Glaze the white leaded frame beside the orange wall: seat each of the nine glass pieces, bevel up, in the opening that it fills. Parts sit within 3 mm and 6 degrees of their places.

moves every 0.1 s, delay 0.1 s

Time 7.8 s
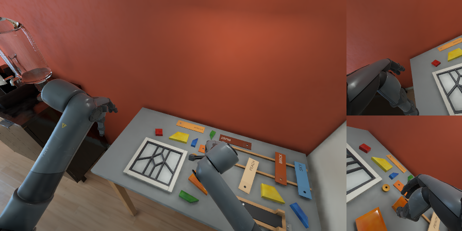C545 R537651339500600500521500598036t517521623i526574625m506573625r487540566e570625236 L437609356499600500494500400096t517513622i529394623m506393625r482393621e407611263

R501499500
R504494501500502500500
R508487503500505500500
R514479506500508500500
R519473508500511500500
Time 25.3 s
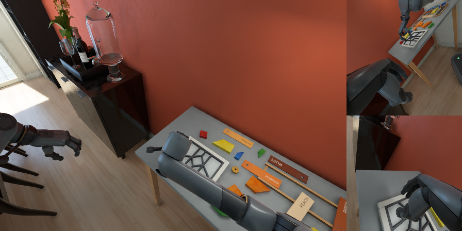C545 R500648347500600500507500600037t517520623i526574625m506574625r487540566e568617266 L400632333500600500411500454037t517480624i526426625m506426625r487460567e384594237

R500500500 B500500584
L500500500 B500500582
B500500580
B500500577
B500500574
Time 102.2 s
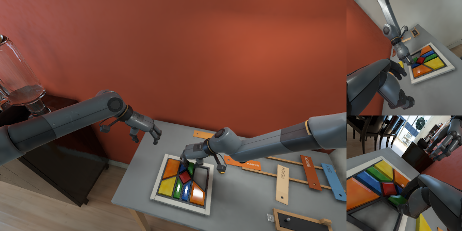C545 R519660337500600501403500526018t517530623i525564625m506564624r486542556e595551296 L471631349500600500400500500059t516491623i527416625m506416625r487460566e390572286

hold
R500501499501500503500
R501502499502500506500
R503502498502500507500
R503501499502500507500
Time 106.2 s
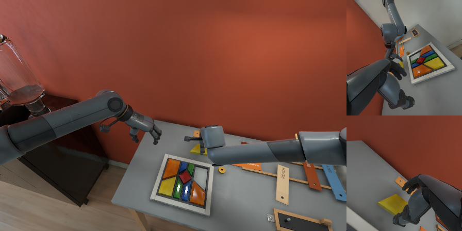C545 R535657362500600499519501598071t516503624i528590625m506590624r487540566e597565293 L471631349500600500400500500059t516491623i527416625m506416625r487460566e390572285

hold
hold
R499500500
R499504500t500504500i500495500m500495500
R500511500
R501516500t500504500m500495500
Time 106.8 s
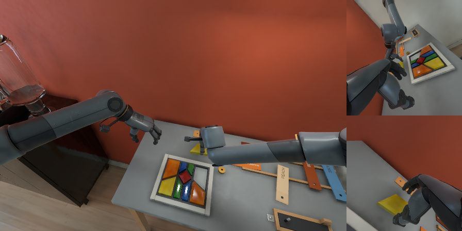C545 R535657362500600500519500598069t517503624i527589625m506590624r487540566e597566293 L471631349500600500400500500059t516491623i527416625m506416625r487460566e390572286

R501517500t500504500i500495500m500495500
R500514500501500501500t500504500i500495500m500495500
R500508500t500504500i500495500m500495500
R500503500500500500500t500504500i500495500m500495500
R500500500t500504500i500495500m500495500
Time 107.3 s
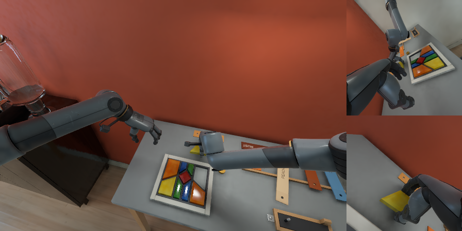C545 R535665362499600500519500598055t517510624i527581625m506581624r487540566e595571293 L471631349500600500400500500059t516491623i527416625m506416625r487460566e390572285

Rt500504500i500495500m500495500
Rt500501500i500499500m500499500
Rt500506499i500498499m500498499r500500499
Rt501512499i500495499m500496499r500500497
Rt501515498i500493499m500494498
Rr500500497
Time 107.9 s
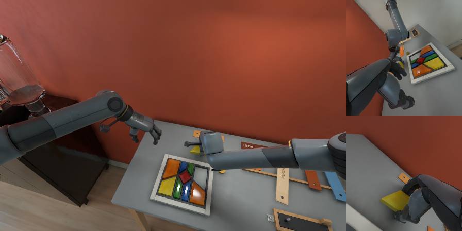C545 R535665362499600500519500598049t517512624i526578624m506578624r487540565e595571293 L471631349500600500400500500059t516491623i527416625m506416625r487460566e390572286

Rt501515498i499491499m500492498r500500497
R500496500r500500497
R500490500r500500497e502492501
R500482498500498500500r500500497e506486500
R499476494501493500500e511482497
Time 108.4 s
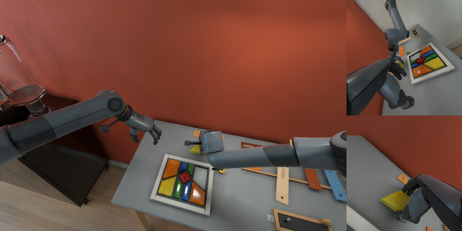C545 R535662362499600500519500598048t517513623i526577624m506577624r487540560e596570293 L471631349500600500400500500059t516491623i527416625m506416625r487460566e390572285

R498476488501487500500
R498481483501480500500r500501499
R498488479502475500500
R497494476502471500500
R496499474502470501500r500501499e516491485
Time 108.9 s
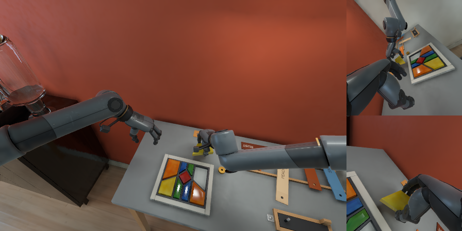C545 R534653355499600503490497599048t517513623i526577624m506577624r487541558e604561288 L471632349500600500400500500059t516491623i527416625m506416625r487460566e390572286

R495499475502470501500e514489487
R496500475502469501500e511490489
R496500475501469502500
R497499475501470502500
R498500475501470502500
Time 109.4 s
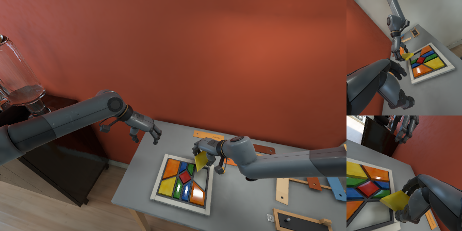C545 R531653340495600505433493574048t517513623i526577624m506577624r487542557e611556281 L471631349500600500400500500059t516491623i527416625m506416625r487460566e390572286

R497501476501470502500
R497503478501471502500
R497507481501476502500
R498510486500482501500
R498509491500489501500
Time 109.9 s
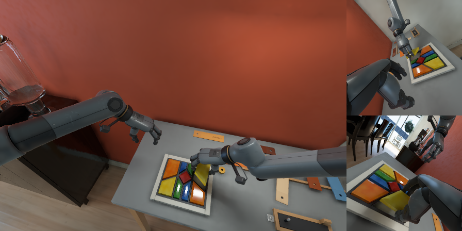C545 R530655328489599504406489532048t517513623i526577624m506577624r487542557e612554280 L471631349500600500400500500059t516491623i527416625m506416625r487460566e390572285

hold
hold
R500499500499500500500
hold
hold
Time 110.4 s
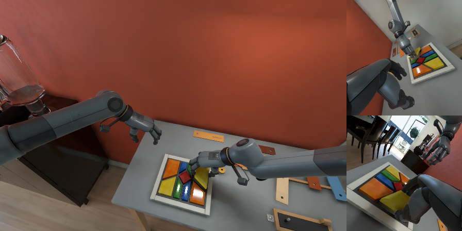C545 R529657327489599503404488526048t517513623i526577624m506577624r487542557e611555282 L471631349500600500400500500059t516491623i527416625m506416625r487460566e390572286

R499503500500500499500
R499507501500499499500
R499508501
R500507500
R500505499
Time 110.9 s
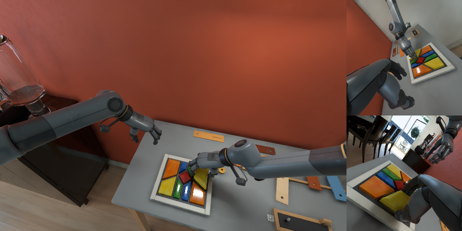C545 R529660327489599503404489525048t517513623i526577624m506577624r487542557e610557283 L471631349500600500400500500059t516491623i527416625m506416625r487460566e390572286

R500503500
hold
hold
Rt501512499i500494499m500494499r500501499
Rt500504500i500498500m500498500r500501500
Rt500499500i500501500m500501500r500499500
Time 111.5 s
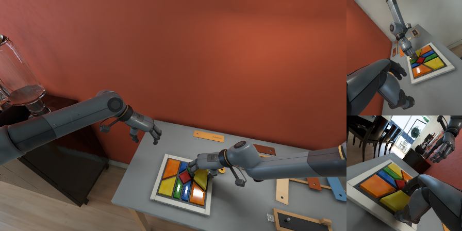C545 R529661327490599503404489525048t517513623i526577624m506577624r487542557e610558283 L471631349500600500400500500059t516491623i527416625m506416625r487460566e390572286

Ri500501500m500501500r500499501
Rt500498500i500502500m500502500
Rt500497500i500502500m500502500
Rt500495500i501506500m500505500r500500501
R501498500t500497500i500503500m500503500r500499503
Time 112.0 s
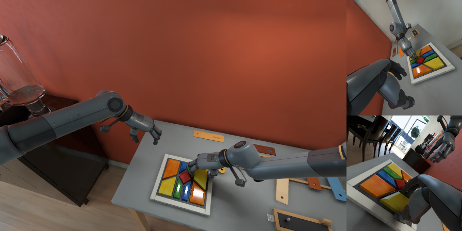C545 R529661327490599503404489525052t517511623i527579625m506580625r487542557e610558283 L471631349500600500400500500059t516491623i527416625m506416625r487460566e390572286

R500492500t500492500i501509500m500507500r500499505
R499485500t500490500i501513500m500511500r500499506
R499478500499500499500t500493500i501510500m500510500r500500505
R500472499499500498500r500500504
R500465500499500497500
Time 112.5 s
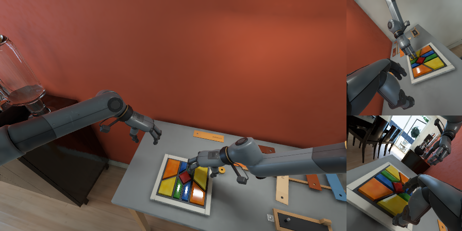C545 R529657327490599502404489525073t516501624i528592625m506590625r487540563e610552283 L471631349500600500400500500059t516491623i527416625m506416625r487460566e390572286

R499461500499500496500
R499461500499500495500r500500501
R500465500499500495500
R500474501499500496500
R500485500499500497500
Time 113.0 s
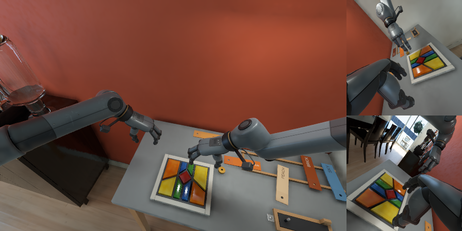C545 R529636327497600501403497526077t516500623i528594625m506593625r487540567e606530283 L471631349500600500400500500059t516491623i527416625m506416625r487460566e390572286

R500494500
hold
R501500500
R500500500
hold
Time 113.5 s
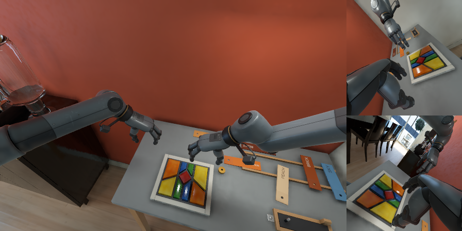C545 R529632327500600500403500526077t516500623i528594625m506593625r487540567e604525283 L471631349500600500400500500059t516491623i527416625m506416625r487460566e390572285

hold
hold
hold
hold
hold
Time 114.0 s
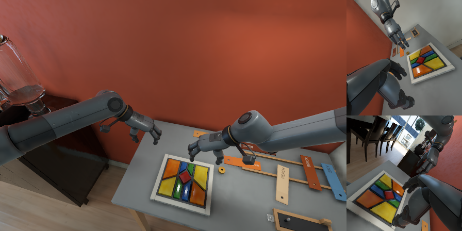C545 R529632328500600500403500526077t516500623i528594625m506593625r487540567e604525283 L471631349500600500400500500059t516491623i527416625m506416625r487460566e390572286

hold
hold
hold
hold
hold
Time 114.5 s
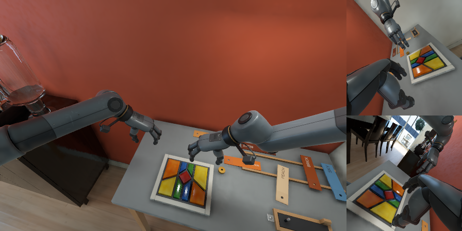C545 R529632328500600500403500526077t516500623i528594625m506593625r487540567e604525284 L471631349500600500400500500059t516491623i527416625m506416625r487460566e390572286

done
